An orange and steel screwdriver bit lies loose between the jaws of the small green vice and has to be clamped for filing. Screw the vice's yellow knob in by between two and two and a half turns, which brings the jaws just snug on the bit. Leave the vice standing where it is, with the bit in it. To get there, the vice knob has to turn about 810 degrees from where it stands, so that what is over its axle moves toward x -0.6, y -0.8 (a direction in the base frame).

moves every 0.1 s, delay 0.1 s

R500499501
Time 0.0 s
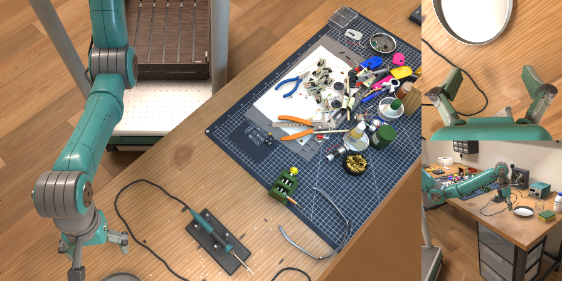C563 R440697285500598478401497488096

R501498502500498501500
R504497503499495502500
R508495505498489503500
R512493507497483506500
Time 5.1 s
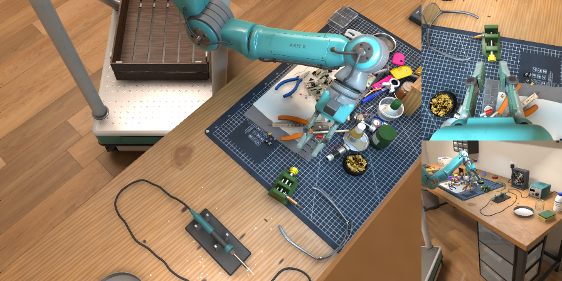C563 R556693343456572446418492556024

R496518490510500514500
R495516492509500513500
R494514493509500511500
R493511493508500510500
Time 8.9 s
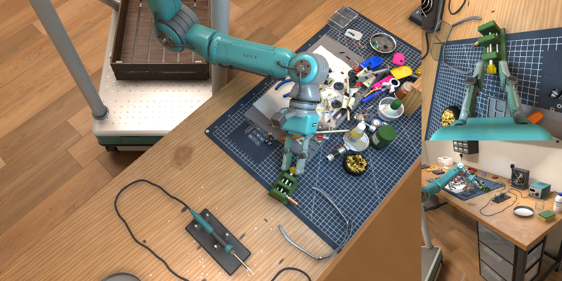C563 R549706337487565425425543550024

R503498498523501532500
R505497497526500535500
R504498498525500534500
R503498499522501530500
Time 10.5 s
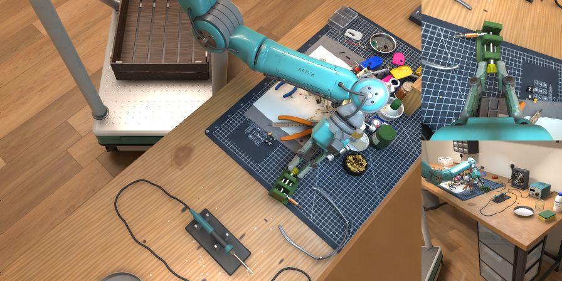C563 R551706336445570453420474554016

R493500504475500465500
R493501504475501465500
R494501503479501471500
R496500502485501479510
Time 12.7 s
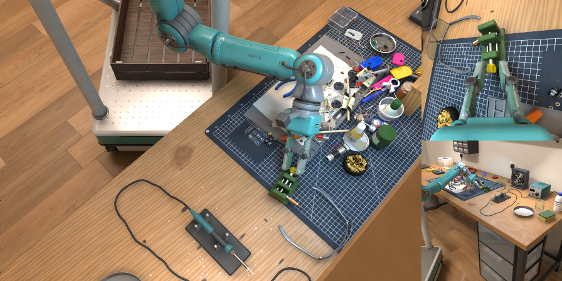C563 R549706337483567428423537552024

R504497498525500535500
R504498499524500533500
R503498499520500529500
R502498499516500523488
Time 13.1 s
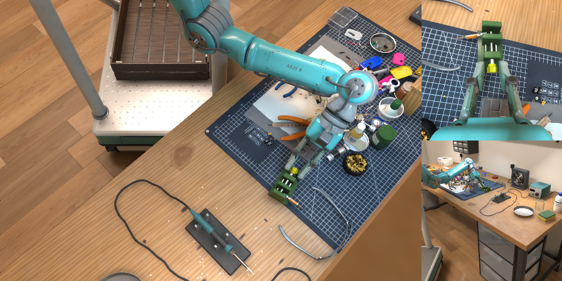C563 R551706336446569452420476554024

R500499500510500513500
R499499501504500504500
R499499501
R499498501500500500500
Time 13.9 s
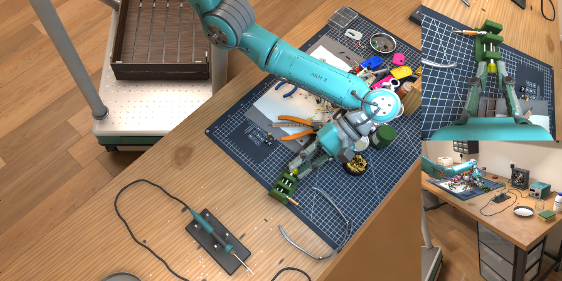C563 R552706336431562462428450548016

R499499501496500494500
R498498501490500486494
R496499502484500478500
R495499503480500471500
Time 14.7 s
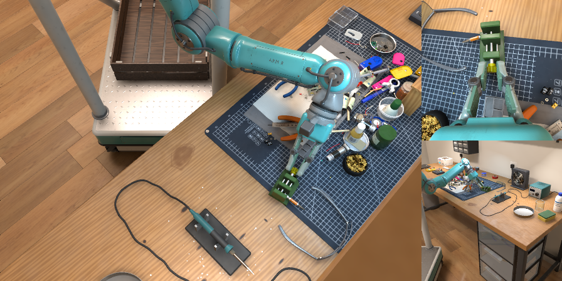C563 R550706337472571435418518554016

R496500502488501482510
R498500501495501492508
hold
R499499501500500500500
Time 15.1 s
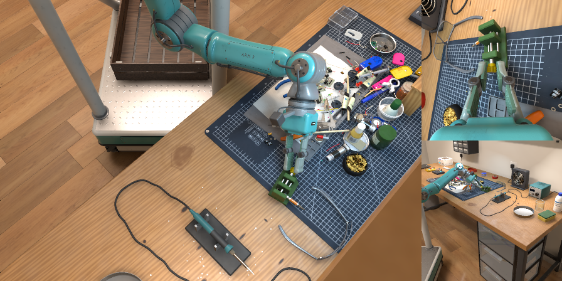C563 R549706338491562422428550548016

hold
hold
R500498500502500504500
R501498499507500511500
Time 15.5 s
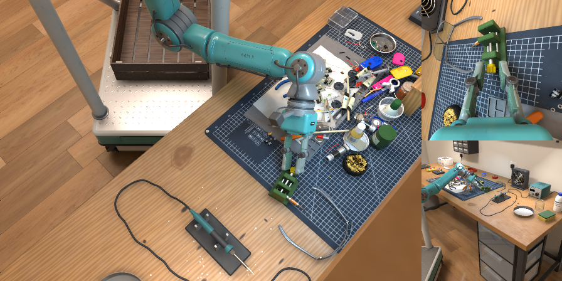C563 R549706338491562422428550548024

R502498499514501520500
R503498498521501530500
R504498498525500535500
R504498498525500535500
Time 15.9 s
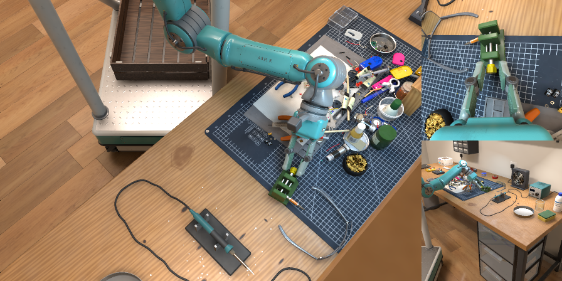C563 R550706337471570435418517555024

R503498499523500532500
R503498500519501526500
R502498500514501519488
R500499500507500510500
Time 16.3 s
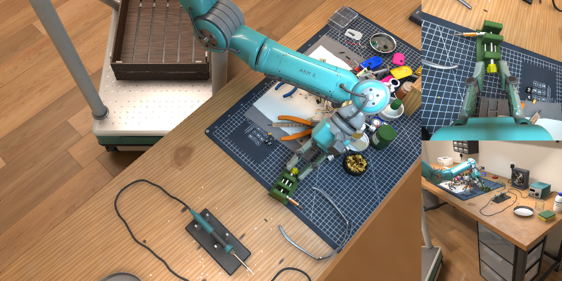C563 R552706336437565458424460551024

hold
R499499501
hold
hold
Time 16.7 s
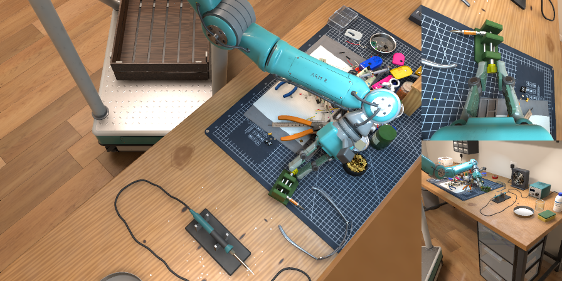C563 R552706336431562462428450549016

R500498501499500498494
R499498501494500491500
R498498502488500483500
R496498503482499475500
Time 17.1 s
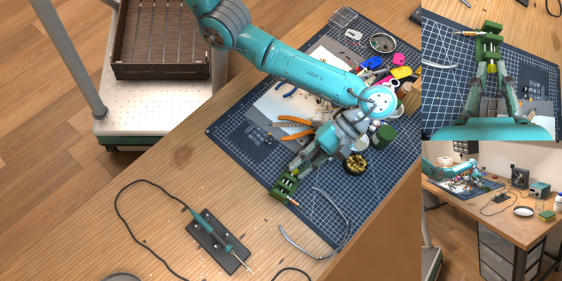C563 R552706336437566459424460551016

R495498503478500470500
R494499503476500466500
R494500503475500464500
R494500504478501469500
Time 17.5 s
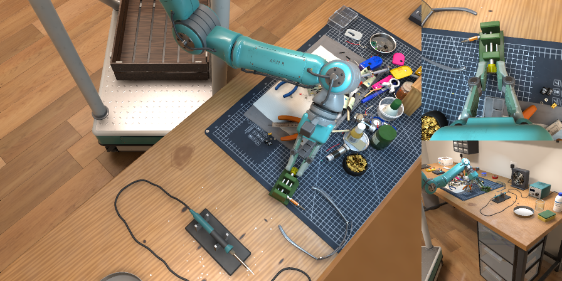C563 R550706337471571436418516554016

R495500503483501477510
R497500502490501487508
hold
hold
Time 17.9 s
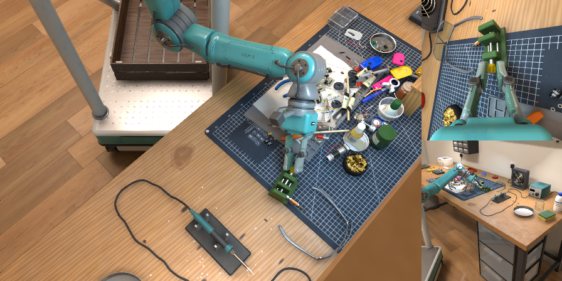C563 R549706338491562422428550548016

R500499500500500500500
hold
hold
R500498500505500506500
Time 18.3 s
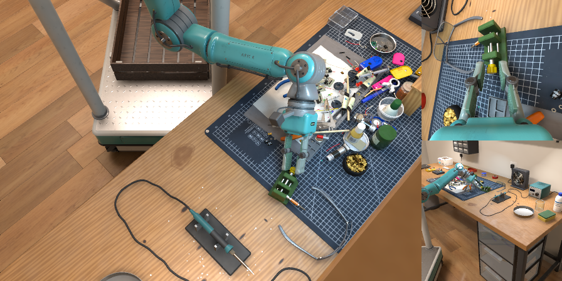C563 R549706338491562422428550548024

R501498500510500515500
R502498499517500525500
R504498498523501533500
R504497498525501535500
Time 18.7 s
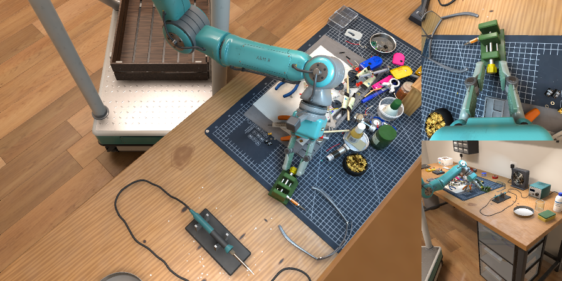C563 R550706337472570434418519554024

R504498499525500534500
R503498499522500530500
R502498499517500524500
R501499500511500515488
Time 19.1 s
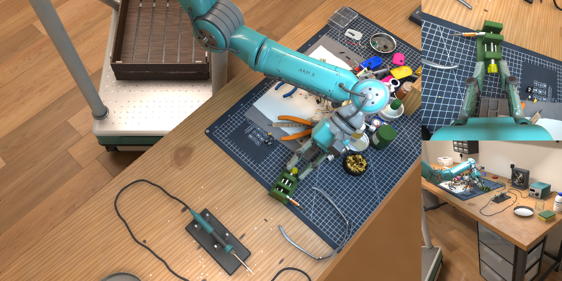C563 R552706336438566458424461551024

R500499501505500506500
hold
hold
hold
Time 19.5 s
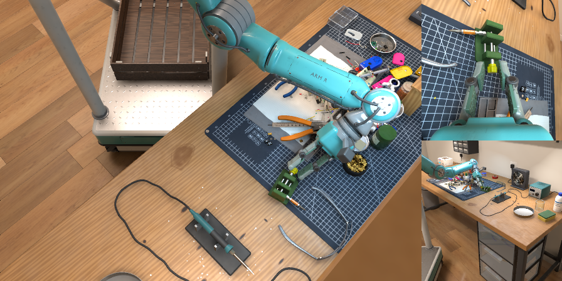C563 R552706336432562462428450548021

hold
hold
R499499500500500500494
R499499500497500496500
R498498501491500488500
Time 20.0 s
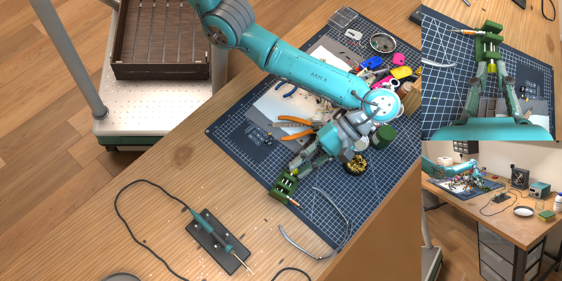C563 R552706336431562462428450548016

R497499502485500479500
R495499503480500472500
R494499503477500468500
R493500503475500465500
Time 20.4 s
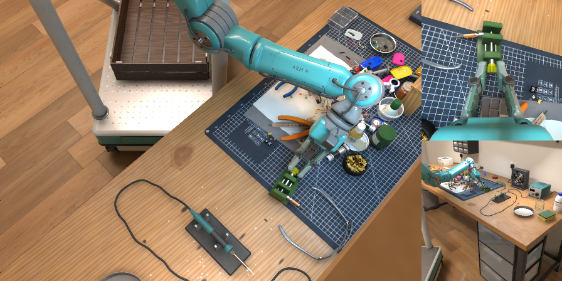C563 R551706336451571449418483555016

R494501503476500466500
R494501503480501472500
R496500503487501480510
R497500502494500490508
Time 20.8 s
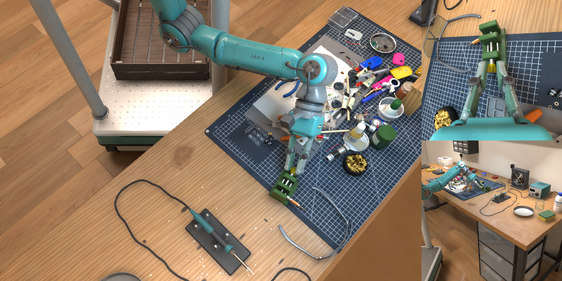C563 R550706337486565426424541550016

hold
R499499500
hold
hold
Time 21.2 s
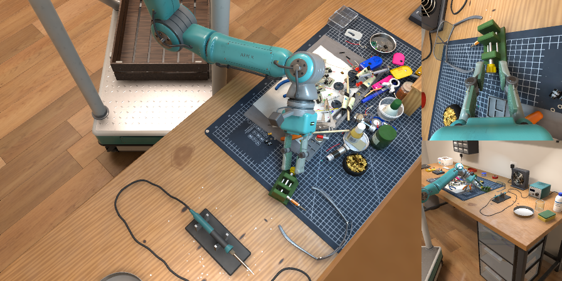C563 R549706338492563422428550548024

R500498501501501503500
R501498500506501510500
R502498499513500518500
R503498498520500528500
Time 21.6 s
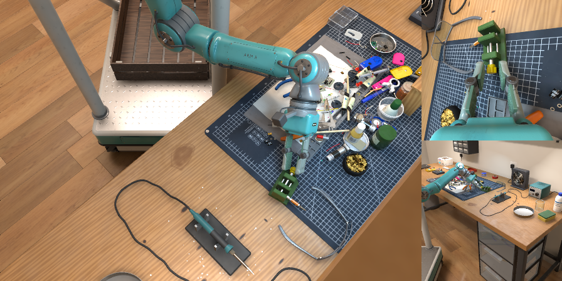C563 R549706337487565425425543550024

R504498498524500534500
R504498499525500535500
R503498499524500533500
R503498499519501527500
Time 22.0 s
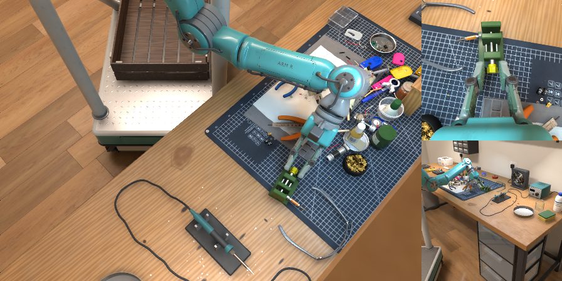C563 R551706336454571447417487555024

R502498499515501521488
R500499500509500512500
hold
hold
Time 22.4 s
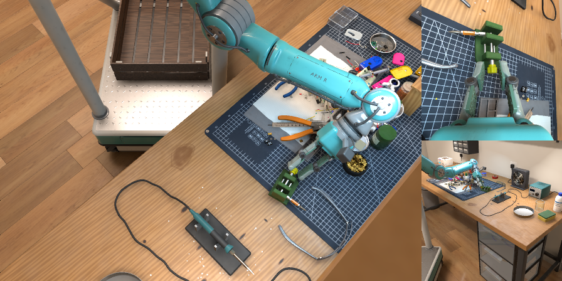C563 R552706335431562462428450549024

hold
hold
R500499501499500499500
R499499501495500493500
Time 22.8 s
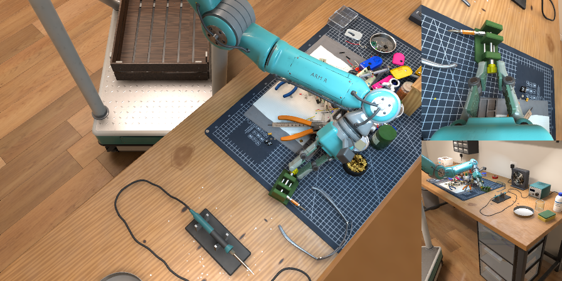C563 R552706336431562462428450548016

R498498502489500485494
R496498503483500476500
R495499503479500470500
R494500503476500467500
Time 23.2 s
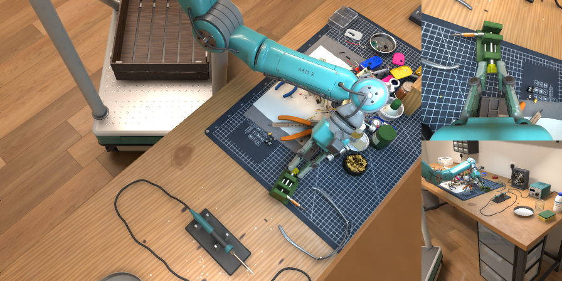C563 R552706336446569453420474554016

R493500503474500464500
R494500504477500467500
R495500503483501475510
R497500502489501485508
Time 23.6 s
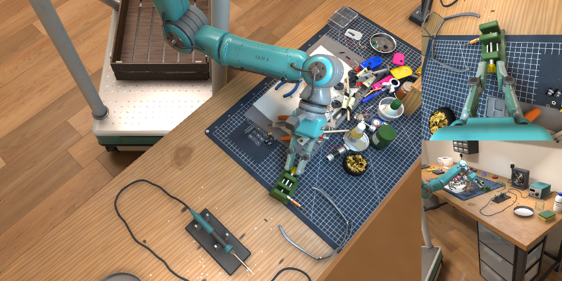C563 R550706337483567428422535552016

hold
R499499501499500498500
hold
hold
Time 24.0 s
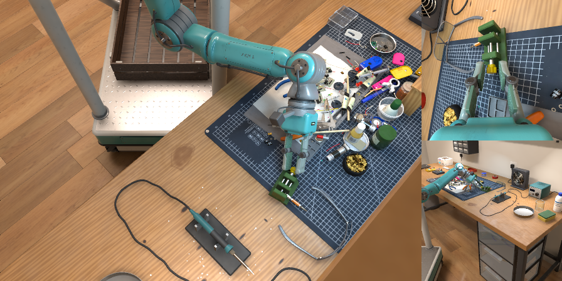C563 R549706338492562422428550548024

R499498500
hold
hold
R500499501501501502500
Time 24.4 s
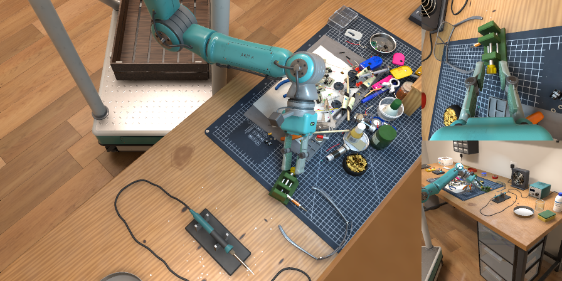C563 R549706337492562422428550548024

R501499501505501508500
R502498500511500516500
R502498499518500526500
R503498498524500534500
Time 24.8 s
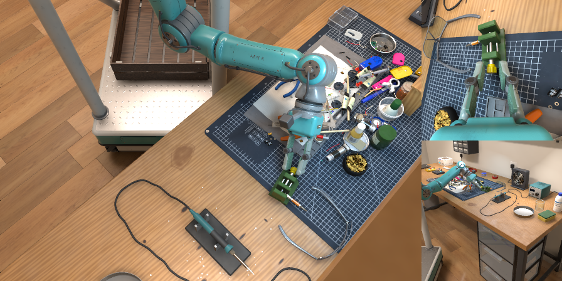C563 R550706337480568430421531553024

R504498498525500536500
R504498498524500534500
R503498499521500528500
R502498500516500522488
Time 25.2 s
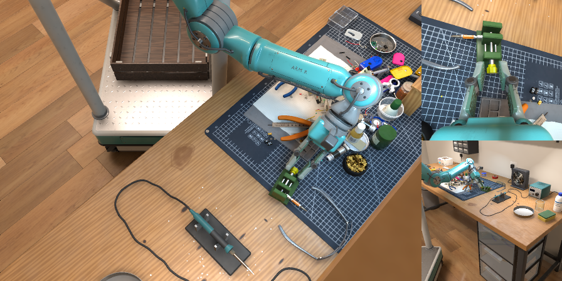C563 R551706336443568454421469553024

R500499500510500514500
R500499501
hold
hold
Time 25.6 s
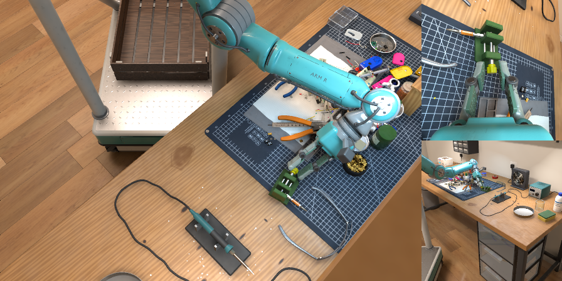C563 R552706336432562462428450548019

hold
hold
R499498501496500494494
R498498501490500486500
R496498502484500478500
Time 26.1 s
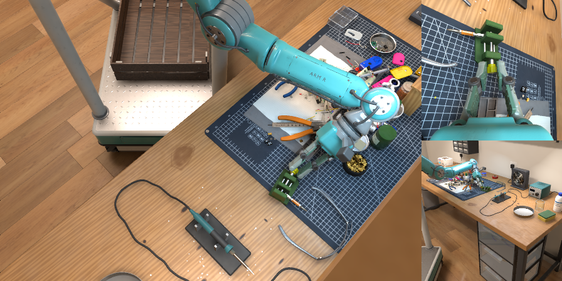C563 R552706336434564461426453549016

R495498503479500471500
R494499503476500466500
R494500503475500464500
R494500503477501467500
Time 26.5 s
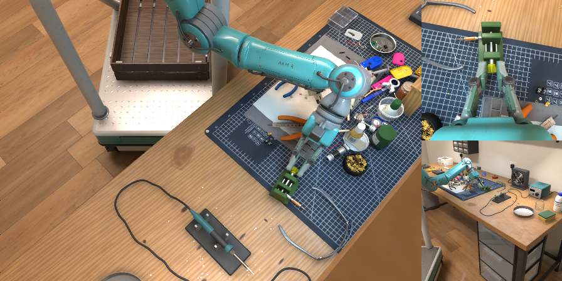C563 R551706337464572441416503555016

R495500503482501474500
R496500502488501483510
R498499501495500492508
R499499501
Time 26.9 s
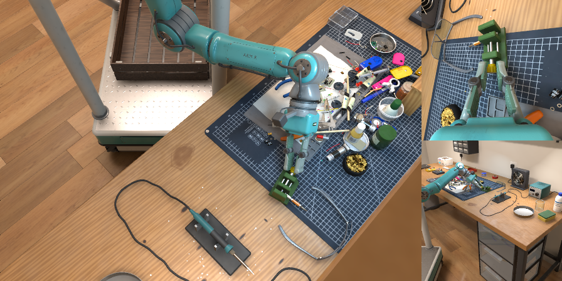C563 R549706338491563423427548548016

hold
hold
hold
R500499500502501505500
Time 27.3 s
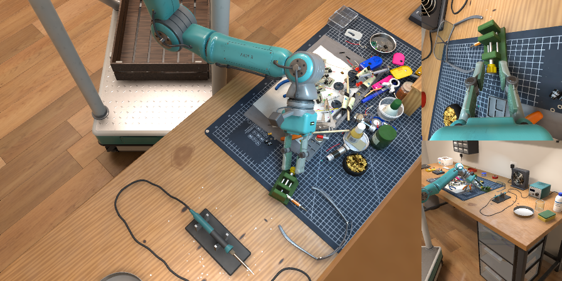C563 R549706338492563422428550548024

R501498499508501512500
R502498499515500521500
R503498498521500531500
R504498498524500536500
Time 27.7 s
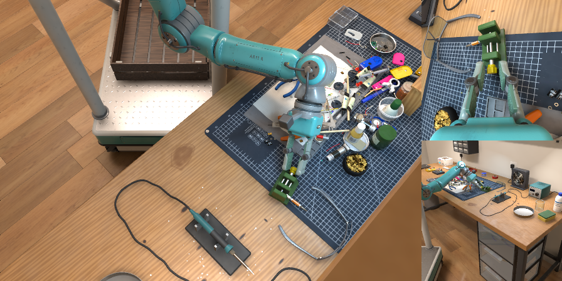C563 R549706337480568430421531552024

R504498499525500535500
R503498499523501531500
R503498499518501526500
R502498500513500519488
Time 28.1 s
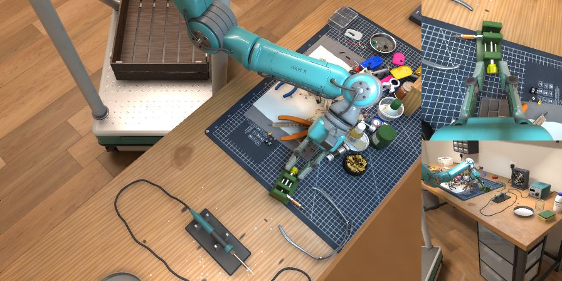C563 R551706336443568454421469553024

R500499501507500509500
hold
hold
hold
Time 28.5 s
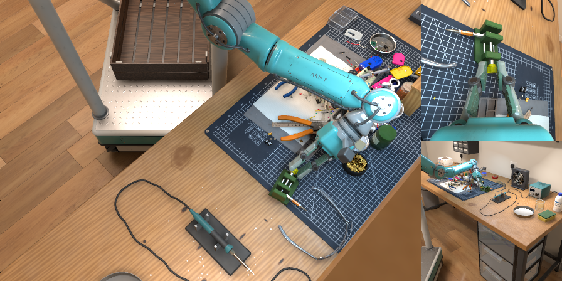C563 R552706336431562462428449548016

hold
R500499501498500497494
R499498501493500490500
R497498502488499482500
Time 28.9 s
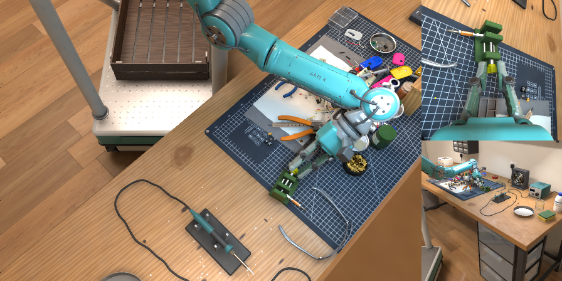C563 R552706336433563461427453549016

R496499503482499474500
R495499503477500468500
R494500503475500464500
R493500503475500464500
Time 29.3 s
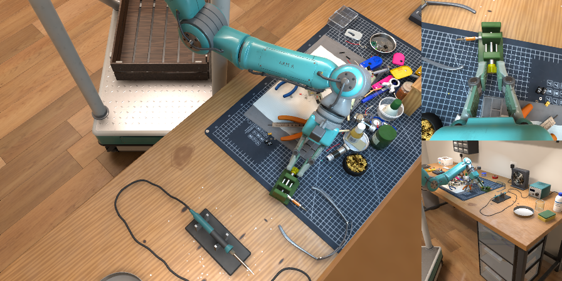C563 R551706337463572441416502555016

R494500503479501470500
R495500503485501478510
R497500502492501488508
hold
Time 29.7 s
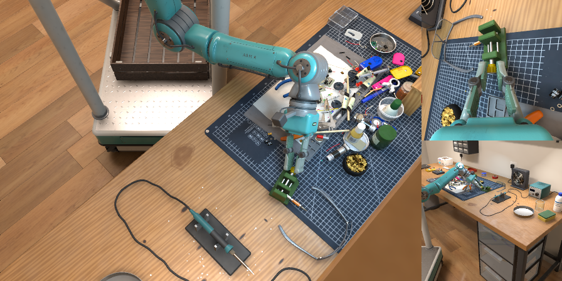C563 R549706338492563423427549548016

hold
hold
hold
R500498500501500501500
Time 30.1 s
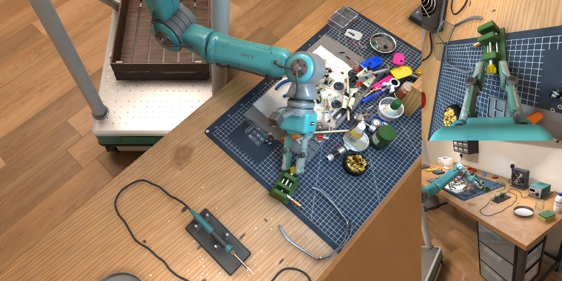C563 R549706338492562422428550548024

R501498500505500508500
R501498499511500517500
R503498499518500527500
R504498498523500534500
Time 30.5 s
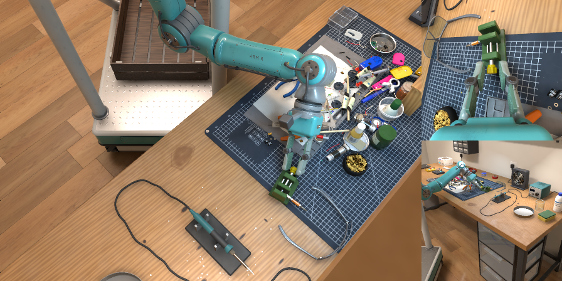C563 R549706337480568429420531552024

R504498498525501535500
R504498499524501534500
R503498499521500529500
R502499500516500522488
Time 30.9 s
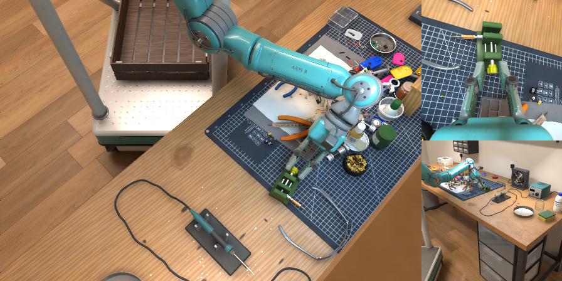C563 R552706336443568454421469552024

R500499500510500513500
R500499501504500505500
R499499501
hold
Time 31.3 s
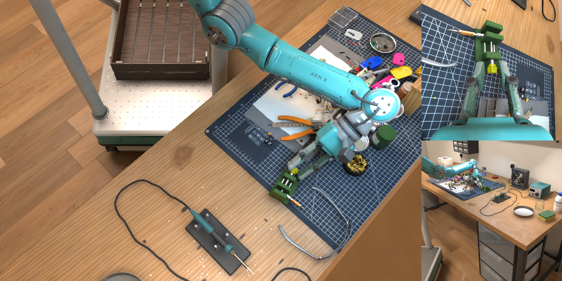C563 R552706336431562462428450548023

hold
hold
R499499501496500494500
R498498501490500486494
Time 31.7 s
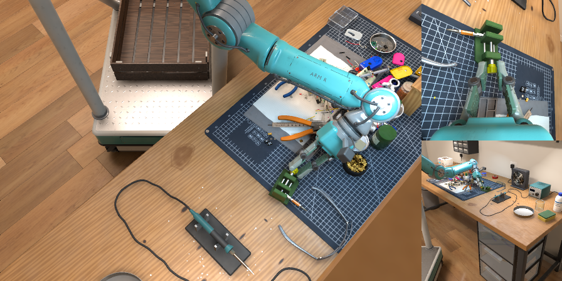C563 R552706336432562461427451548016

R496498502484500477500
R495499503479500470500
R494499503476500466500
R493500503475500464500
